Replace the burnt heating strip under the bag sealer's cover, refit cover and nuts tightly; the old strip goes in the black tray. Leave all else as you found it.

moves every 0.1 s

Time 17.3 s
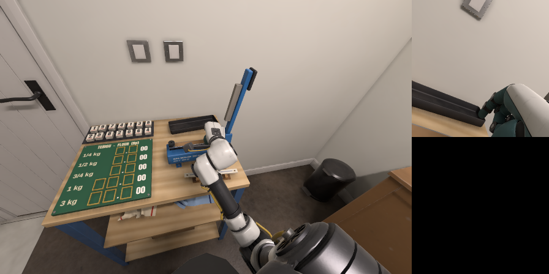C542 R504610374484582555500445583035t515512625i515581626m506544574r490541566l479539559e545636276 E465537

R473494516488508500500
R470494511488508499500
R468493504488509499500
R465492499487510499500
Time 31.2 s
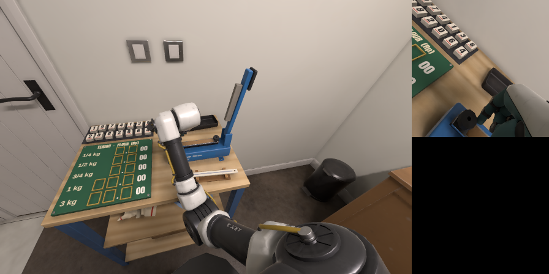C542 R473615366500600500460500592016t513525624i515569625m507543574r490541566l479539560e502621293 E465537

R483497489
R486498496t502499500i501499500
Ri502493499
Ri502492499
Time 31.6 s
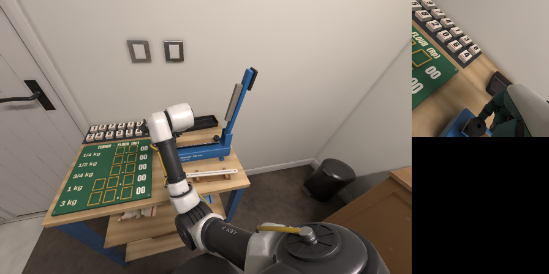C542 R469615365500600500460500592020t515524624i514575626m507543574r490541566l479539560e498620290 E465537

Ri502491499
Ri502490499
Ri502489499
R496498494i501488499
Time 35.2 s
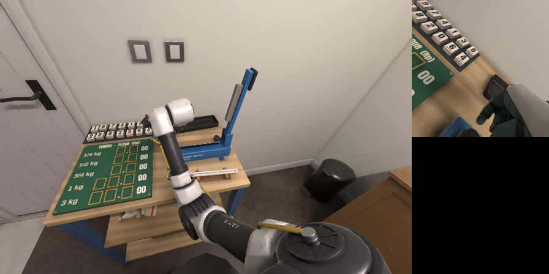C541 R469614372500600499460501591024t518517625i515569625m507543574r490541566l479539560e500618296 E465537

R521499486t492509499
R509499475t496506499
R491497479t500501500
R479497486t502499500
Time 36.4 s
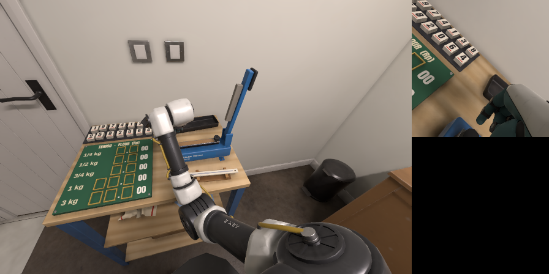C541 R470614372500600499460501591025t519517625i515569625m507543574r490541566l479539560e500618296 E465537

R521499486t492509499
R509499475
R491498479t500501500
R479497486t502500500
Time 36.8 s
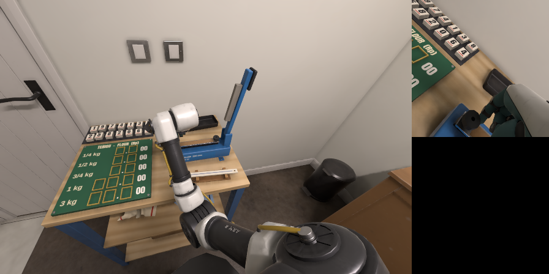C542 R471614366500600500460500592019t513525624i514573626m507543574r490541566l479539560e500621292 E465537

R475498486t502499500
R476499493i502492500
R480498512i501490499
R492498523
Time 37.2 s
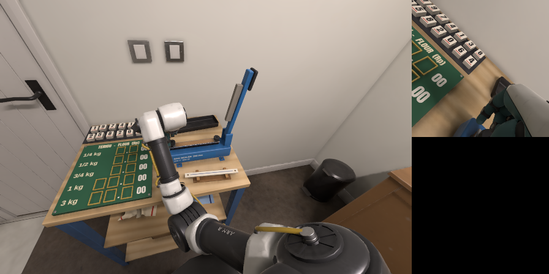C541 R463614367500600500459500591017t515524624i515569625m507543574r490541566l479539560e494618289 E465537

R508498519i500499500
R520499511i500501500
R523498511
R522499504t496507499
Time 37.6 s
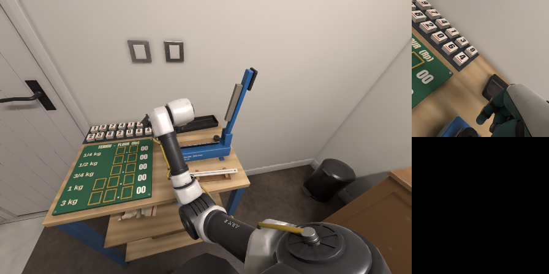C541 R469614372500600499460501591024t516517625i515569625m507543574r490541566l479539560e500618296 E465537

R519499485t498509499
R508498474t499504500
R491497478t500500501
R479497486t501499500
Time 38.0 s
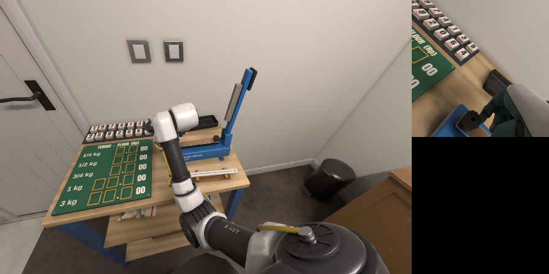C542 R471614366500600500460500592019t514525625i514574626m507543574r490541566l479539560e500621292 E465537

R476499486
R478500494
R481499513i501491499
R492498524i500496500
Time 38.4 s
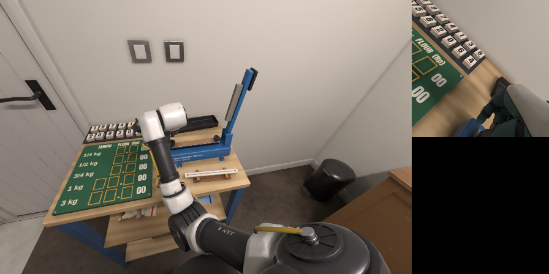C541 R463614367500600499459500591017t515524624i515569625m507543574r490541566l479539560e494618289 E465537

R508498518i500499500
R520498510i500501500
R523498510
R519498508t494505500
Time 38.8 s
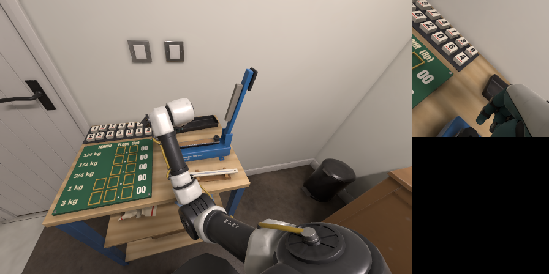C541 R470614372500600499460501591022t516520625i516569625m507543574r490541566l479539560e500618296 E465537

R511499496t496508499
R500499485t498505500
R490498483t500501500
R488497489
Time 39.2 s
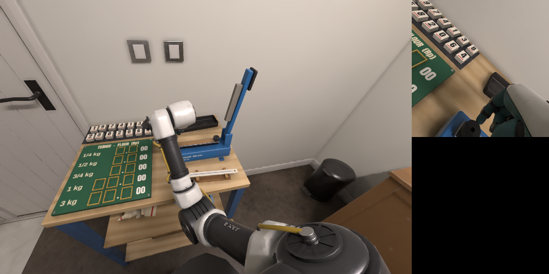C542 R470614368500600499460500591016t513526624i516569625m507543574r490541566l479539560e500620293 E465537

R493498495t502498500
hold
hold
R500498499
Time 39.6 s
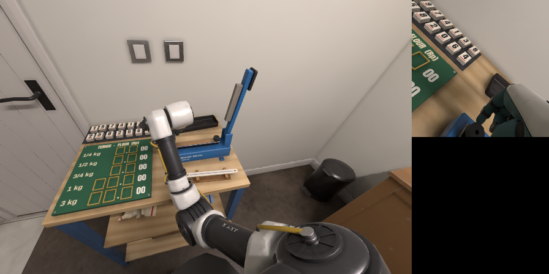C542 R468614368500600499460500591018t515524624i516569625m507543574r490541566l479539560e498619292 E465537

Rt500505500i500496500
hold
R499499499501500499500t500505500
Rt499500500i500501500
Rt500504499i500496499m500500499r500500499
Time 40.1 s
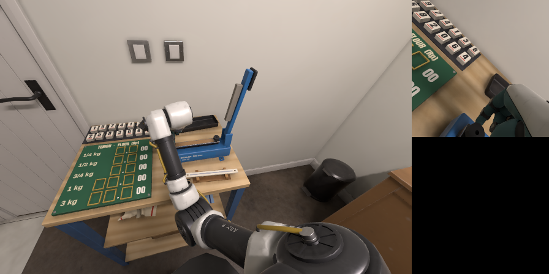C542 R468614368501600500460500591013t515527625i516567625m507543574r490541566l479539560e498619292 E465537

Rt501508498i501492498m500500497r500500497l500500498
Rt501511497i501489497l501500497
Rm500500497r500500497
Rt501511497m500500497r500500497l501501497
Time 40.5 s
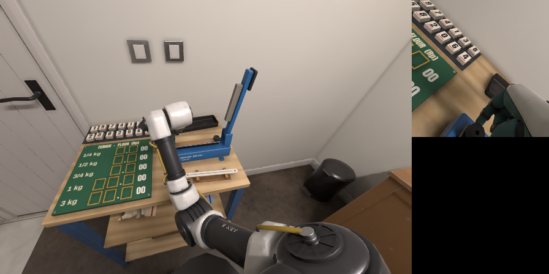C542 R468614368501600500460500591011t515528624i515565625m507543571r490541563l479539557e498619292 E465537

Rm500500497r500500497
Rm500500497r500500497l500500498
Rm500500497r500500497l500500498
R499499498
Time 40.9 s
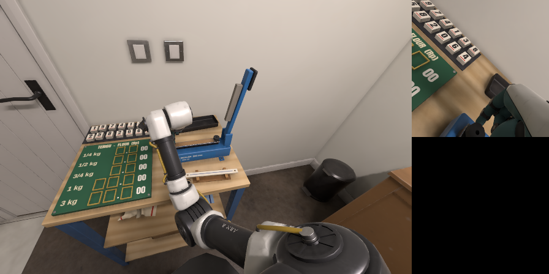C542 R468614368501600500460500591011t515529624i515565625m507544567r490540560l479540554e498619292 E465537

Rm500500497r500501497l500501498
hold
hold
R499496498m500501498r500501499l500501499
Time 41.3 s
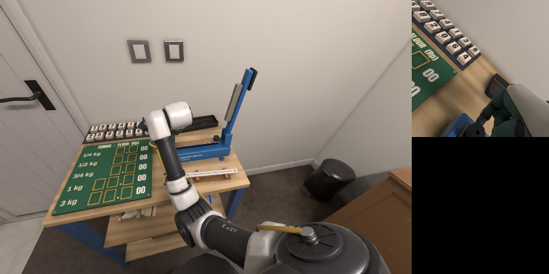C542 R468614368501600500460500591011t515529624i515566625m507544565r490541557l479541552e497619292 E465537

R499494498
R499490499
R500486500r499501499l500501499
R500484504
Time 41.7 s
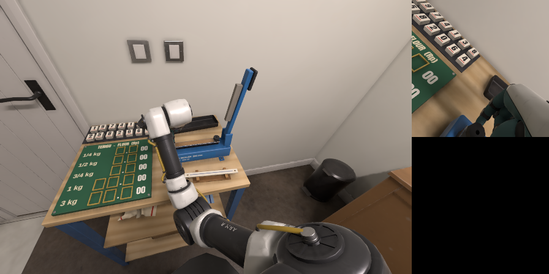C542 R468612368501600500459500591011t515529624i515566625m507545563r490542557l478541552e496618293 E465537

R499486509500499500500
R496491518
R493498525
R489509531499500500500
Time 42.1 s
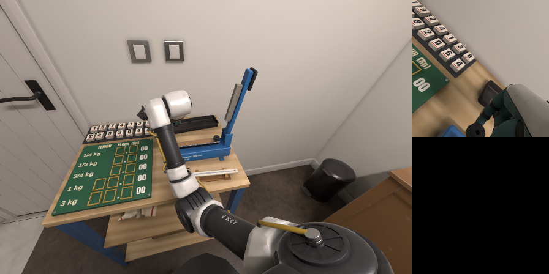C542 R466609374501600500459500591011t515529624i515566625m507545563r490543556l478542551e497614299 E465537

R485519533
R482530532500499500500
R481536529
R484540522
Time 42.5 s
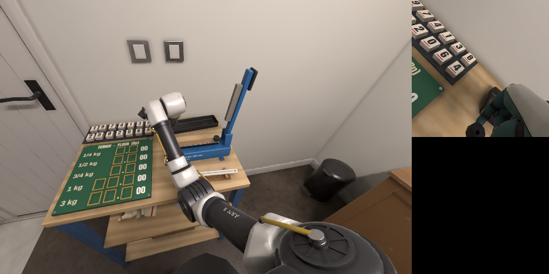C542 R460619387501600498458502591011t515529624i515566625m507545563r490543556l478542551e498610304 E465537

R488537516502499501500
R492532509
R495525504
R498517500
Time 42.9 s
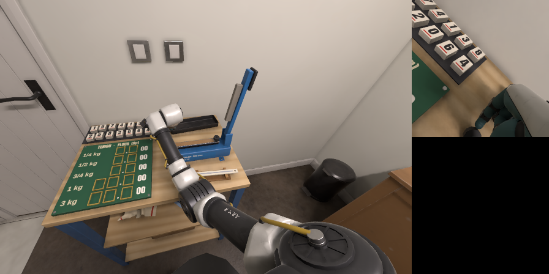C542 R456633392500600500457501590000t516536622i516559623m507545563r490543556l478542551e499611303 E465537

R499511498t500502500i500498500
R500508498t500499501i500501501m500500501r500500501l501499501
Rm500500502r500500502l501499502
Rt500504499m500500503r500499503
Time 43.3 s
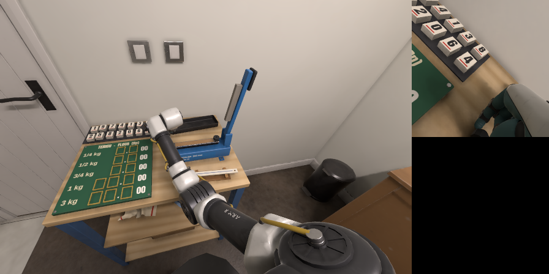C541 R456635393500600500457500590005t516533623i516560624m507545563r490543556l478542551e499612304 E465537

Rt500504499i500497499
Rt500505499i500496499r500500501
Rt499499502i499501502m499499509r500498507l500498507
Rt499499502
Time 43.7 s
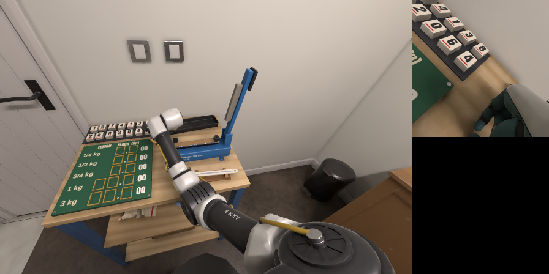C542 R456636392500600500457500590000t516538622i516557623m507544566r490542559l478541553e499613302 E465537

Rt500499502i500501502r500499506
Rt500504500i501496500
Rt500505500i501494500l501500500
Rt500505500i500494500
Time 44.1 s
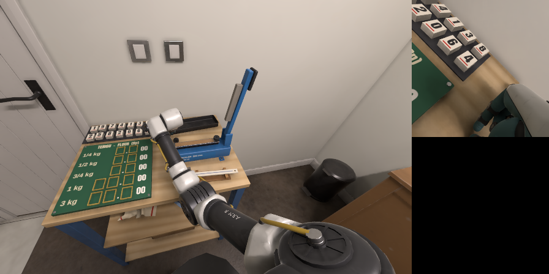C542 R456636392500600500457500590000t515538624i516557626m506543574r490540566l478539560e499613303 E465537

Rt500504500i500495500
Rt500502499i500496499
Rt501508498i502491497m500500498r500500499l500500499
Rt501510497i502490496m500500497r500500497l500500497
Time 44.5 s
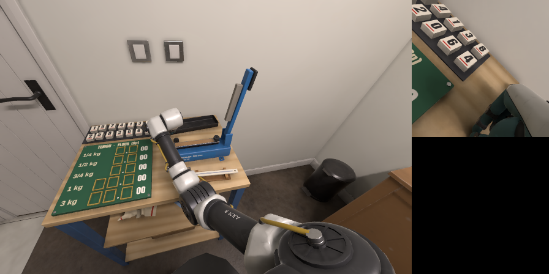C542 R456636392500600500457500590000t515541624i516553626m506543574r490540566l479539559e499613303 E465537

Rt500506499i501495499r500500498l501500498
R500497499501498500500t500501499i500499499r500500498l501500499
R500495498502496499500t500487501i499512501m500500501r500500501l500500501
R500493498504492498500t500475500i498524500m500500502r500500502l500500502
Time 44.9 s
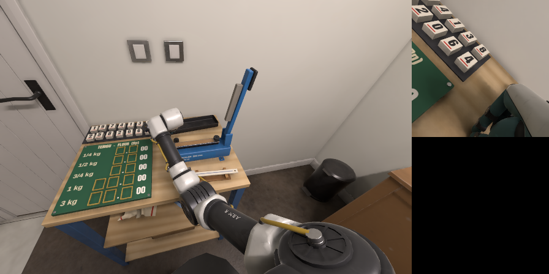C542 R456636392500600501456500590000t515541625i517552626m506543572r490540563l479539557e500613302 E465537

R500491497505488497500t500474499i498528500m500500503
R500490497506485496500t500482499r500500502
R501488497507484496500i500509498r500500501
R502488497508483496500
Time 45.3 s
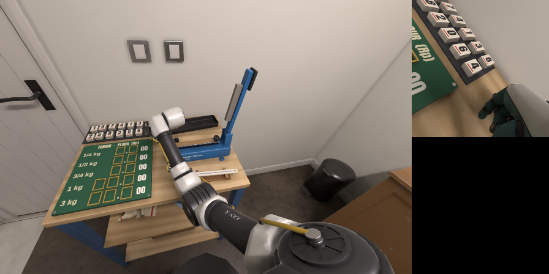C542 R456632392504599509439495579032t515514624i515580626m506543575r490540566l479539559e501614302 E465537

R503488497508482496500
R504488497508482496500
R504489497508482496500
R505490497508483496500
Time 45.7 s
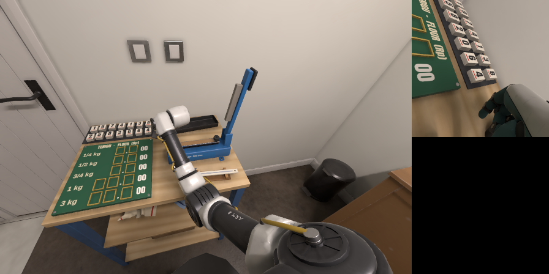C542 R458629392506598520423491564034t515513624i515580625m506543575r490540566l479539559e504615302 E465537

R506490497508483496500
R507491497508482496500
R508492497508482496500
R510494498508482495500
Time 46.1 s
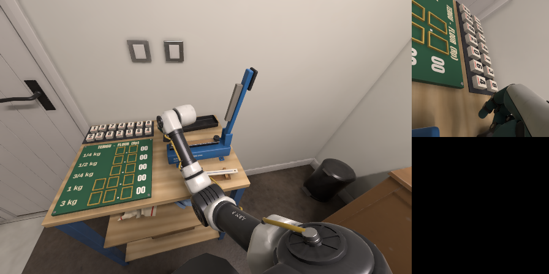C542 R460625392505594534409490539034t515513624i515580625m506543575r490540566l479539559e508617303 E465537

R510496498508482495500
R510499499507482496500
R510501499507483497500
R510503500508483496500
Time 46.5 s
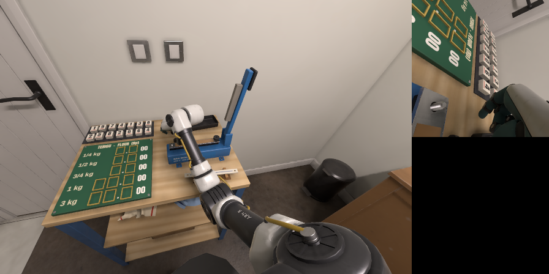C542 R464625392501590543402493518034t515513624i515580625m506543575r490540566l479539559e515618305 E465537

R509504500508482496500
R507504500508483496500
R505505499507485497500
R503505499505489498500
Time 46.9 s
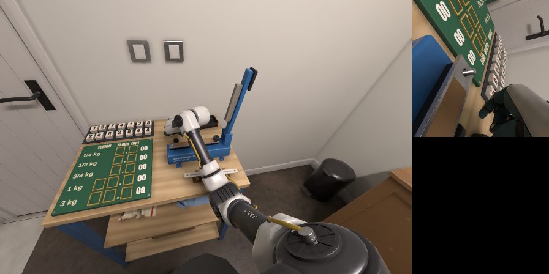C542 R467627393495585552400497494034t515513624i515580625m506543575r490540566l479539559e522619306 E465537

R502503499503492498500
R501501499502495499500
hold
hold
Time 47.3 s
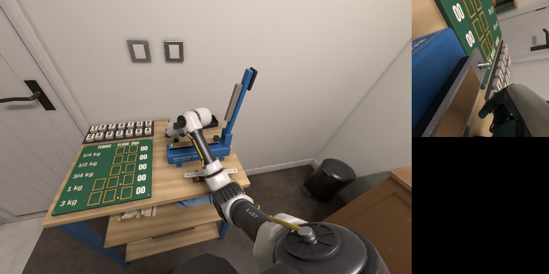C542 R467629393491583555401500484034t515513624i515580625m506543575r490540566l479539559e524619307 E465537

hold
R500505498t500506500i500495500
R500512498
R499517498500500499500i500495500
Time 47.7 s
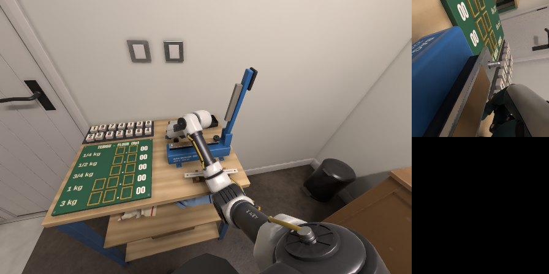C542 R467631393491583555401500484028t515517624i515577625m506543575r490540566l479539559e524620306 E465537

R499514499t500504500i500495500
R500508498t500504500
R500502498i500495500
Rt500504500i500495500
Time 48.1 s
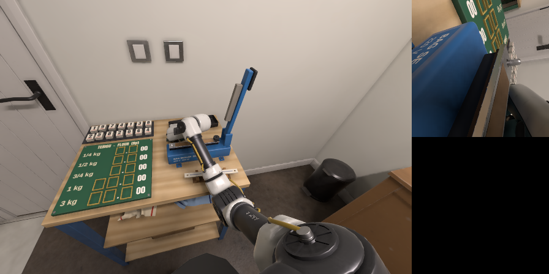C542 R467636393491583555401500484021t515522624i515571625m506543575r490540566l479539559e524621305 E465537

Rt500504500
Rt500504500i500495500
Rt500504500i500495500
Rt500504500i500495500
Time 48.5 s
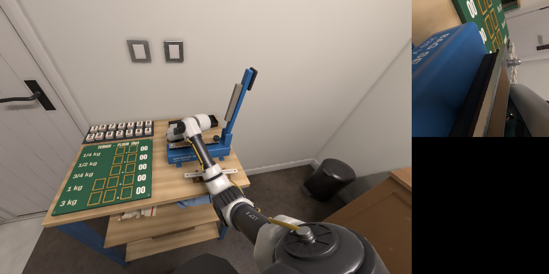C542 R467636393491583555401500484014t515526625i516566626m506543575r490540566l479539559e524621304 E465537

Rt500501500i500499500
Rt500506498i500494498m500500499r500500499
Rt501511497i501489497m500500497r500500497l500500497
Rt501514496i502486496
Rm500500497r500500497l501500497
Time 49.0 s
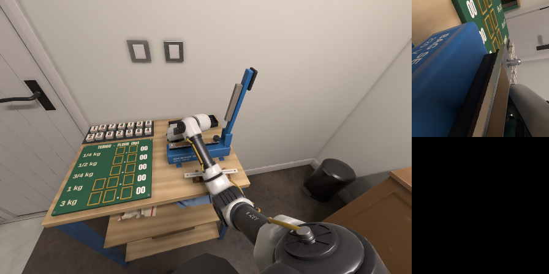C542 R467636393491583555401500484012t515527624i515565625m506543572r490540564l479539557e524621305 E465537

Rt501514496i502487496m500500497r500500497l501501498
R500496499m500500497l501501498
R500494499t501514497m500500497r500500497l500500498
R500491499m500500497r500500497l500500498
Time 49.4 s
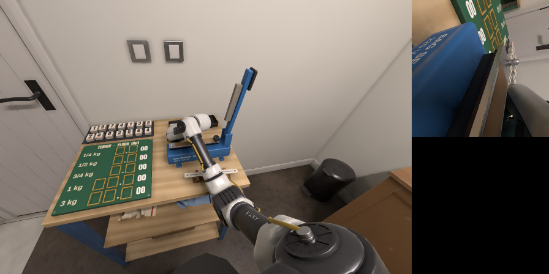C542 R467635393491583555401500484012t515527624i516565625m506544569r490540561l479540555e524621305 E465537

R500488499
R500488499499501501500m500500497r500501497l500501498
R499491499497503502500
R499494500493505503500t501514496m500500497l500501498
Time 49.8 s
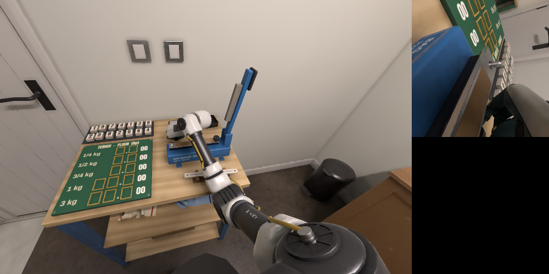C542 R467631393491584554401499485012t515527624i516564625m506544565r490541557l479541552e524620306 E465537

R499493500490508505500
R498492501488510506500m500501498r500501499l500501499
R497491501487511507500
R496492501486511507500
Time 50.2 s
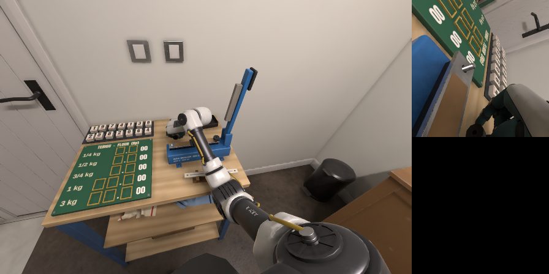C542 R466630393490591541400490499012t515527624i516565625m506544563r490541556l478542551e523617309 E465537

R496492501486512508500r499502499
R496493500485512508500
R496493500485512508500
R495493501486512508500
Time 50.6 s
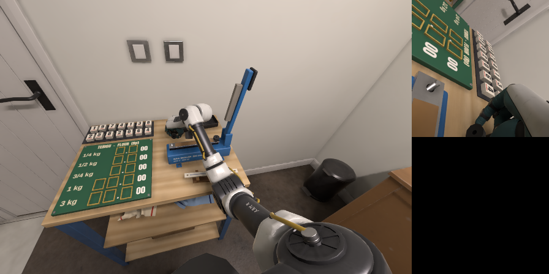C542 R465628393486596524403481518012t515527624i516565625m506545563r490543556l478542551e523615312 E465537

R495495501486512508500
R495496501486512507500
R494497501485512507500
R494497500485512508500
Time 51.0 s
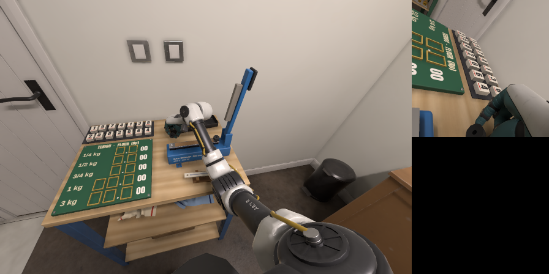C542 R462627393479597507410478537012t515527624i516565625m506545563r490543556l478542551e522612313 E465537

R494499500485512508500
R495499500486512508500
R495500500486512508500
R495501500486512508500
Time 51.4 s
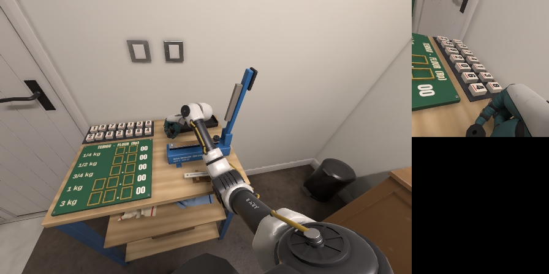C542 R460627393468594492420478556012t515527624i516565625m506545563r490543556l478542551e523612314 E465537

R495502499485512507500
R496503499485512507500
R496503499486512508500
R497504499486512508500
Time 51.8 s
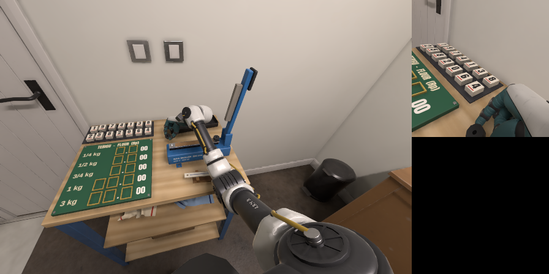C542 R458628393458589481431483570012t515527624i516565625m506545563r490543556l478542551e523612314 E465537

R498505499485512508500
R499505499486512507500
R499505499486511507500
R499504499488510506500
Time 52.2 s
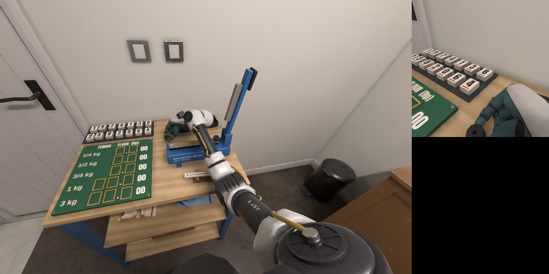C542 R457631393445579472445492583012t515527624i516565625m506545563r490543556l478542551e525614313 E465537

R500503499491508505500
R500503499494506503500
R500504499496503502500
R500503499
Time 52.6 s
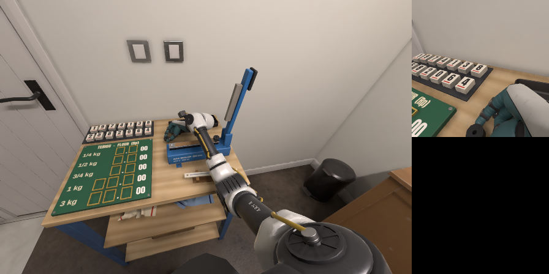C542 R456633393438571468454500589012t515527624i516565625m506545563r490543556l478542551e526614312 E465537

R500501499
hold
hold
R499498498
hold
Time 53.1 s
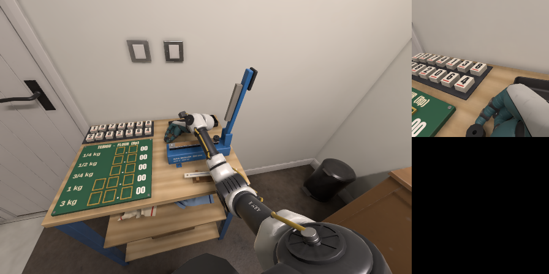C542 R456633393437571468454500589012t515527624i516565625m506545563r490543556l478542551e526615312 E465537

hold
R500499498500501500500
R500501498
R499503498499500501500
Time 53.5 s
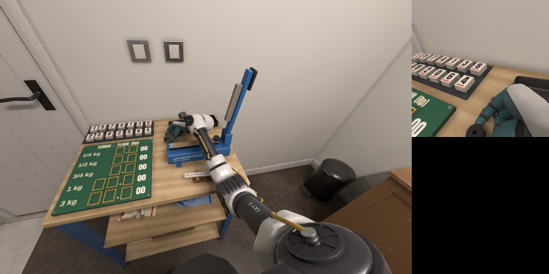C542 R456634393437571468455500589012t515527624i516565625m506545563r490543556l478542551e526615312 E465537

R499504499
R500503499500500500500
R500502499
R500501498
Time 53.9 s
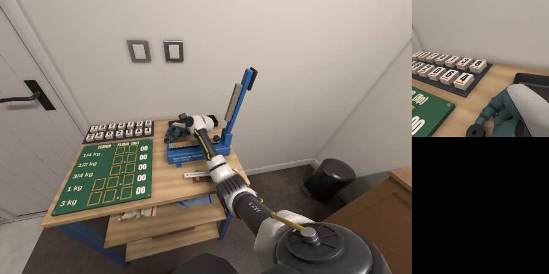C542 R456636393437571468455500589012t515527624i516565625m506545563r490543556l478542551e526615311 E465537

hold
hold
hold
Rt500511497i501490497
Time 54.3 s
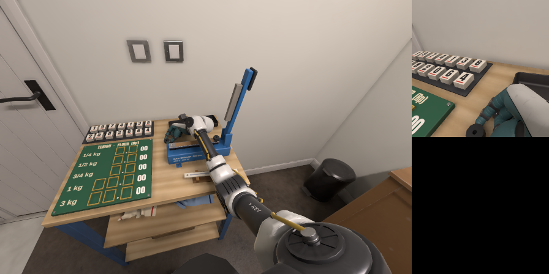C542 R456636393437571468455500589012t515528624i516565625m506545563r490543556l478542551e526615311 E465537

R500498499t500504499i500496499
R499497499t500499500i500501500
R499495499t500497500i500503500
R499489498t500495500i500505500
